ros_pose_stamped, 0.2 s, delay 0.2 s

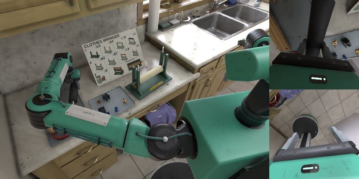R 364 -250 279, 0 0 -100, 0 -100 0, 110. L 610 601 129, 0 0 -100, -2 -100 0, 47. Base. Camera -146 378 856, 67 -13 -73, -20 -98 0
right_pose: {position: {x: 0.3641, y: -0.2497, z: 0.2794}, orientation: {x: 1.000, y: 0.000, z: -0.002, w: 0.001}}
right_gripper: {position: 0.1100}
left_pose: {position: {x: 0.6100, y: 0.6009, z: 0.1290}, orientation: {x: -1.000, y: 0.008, z: -0.002, w: 0.001}}
left_gripper: {position: 0.0475}
base: {forward: 0.0000, left: 0.0000, turn_left: 0.000}

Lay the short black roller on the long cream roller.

right_pose: {position: {x: 0.3638, y: -0.2502, z: 0.2793}, orientation: {x: 1.000, y: 0.000, z: -0.001, w: 0.000}}
left_pose: {position: {x: 0.6092, y: 0.5054, z: 0.1752}, orientation: {x: -0.991, y: 0.137, z: -0.003, w: -0.003}}
left_gripper: {position: 0.0376}
